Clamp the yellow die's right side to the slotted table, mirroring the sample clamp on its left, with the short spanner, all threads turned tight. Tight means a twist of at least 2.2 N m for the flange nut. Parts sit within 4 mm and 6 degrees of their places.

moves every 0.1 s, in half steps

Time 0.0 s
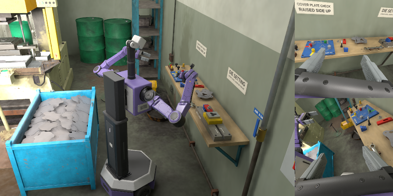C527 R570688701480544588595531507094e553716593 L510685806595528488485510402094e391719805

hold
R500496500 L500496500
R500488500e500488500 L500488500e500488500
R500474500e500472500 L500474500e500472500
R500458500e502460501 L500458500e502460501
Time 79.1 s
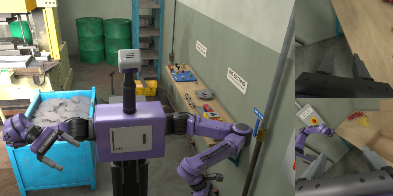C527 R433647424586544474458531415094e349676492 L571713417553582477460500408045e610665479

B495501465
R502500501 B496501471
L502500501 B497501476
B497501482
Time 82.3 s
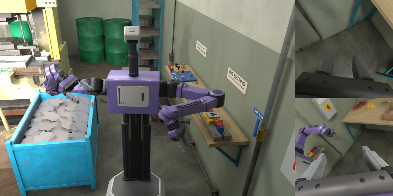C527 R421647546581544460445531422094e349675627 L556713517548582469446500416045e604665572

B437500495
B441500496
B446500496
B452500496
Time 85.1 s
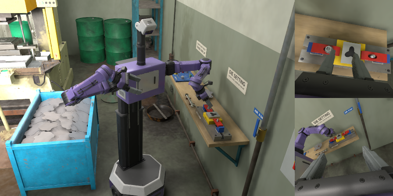C527 R496648572587544523509531405094e388675586 L617713640557582508514500401045e617665713

B500500568
L498500499 B500500562
B500500555
B500500548
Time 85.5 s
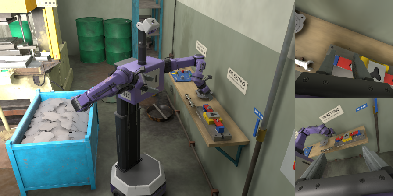C527 R516648576581544539527531409094e407675569 L622713665554582519533500405045e608665737

R498500499 B500500540
L499500497 B500500530
B500500520
R496500498 B500500511
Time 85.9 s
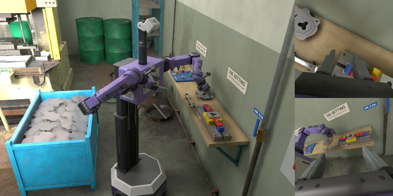C527 R526648580577544546536531412094e418675562 L623713678552582524542500409045e602665748

L499498497
hold
hold
hold
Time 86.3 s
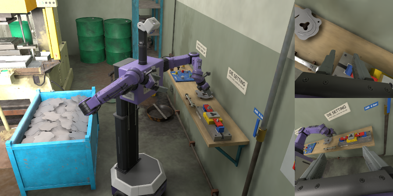C527 R526648580577544547536531412094e419675562 L623713679552582524542500409045e601665749

hold
L501502513499496502500
L501506530498490504500
L501510561495480507500
L502516591494472510500
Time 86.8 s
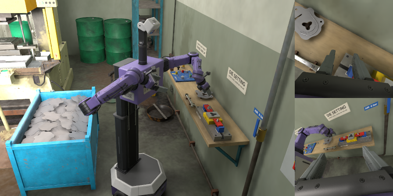C527 R526648580577544547536531412094e419675562 L623714682549583526546500411045e600665752

L502520617492464514500
L501524634489458515500
L501524641489454515500
L500526643488454514500
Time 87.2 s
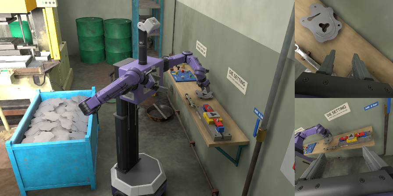C527 R526648580577544547536531412094e419675562 L623717703537588530564500424045e589668769

L501526641488454513500
L501526641487454512500
L503524642485452511500
L503524642485452511500
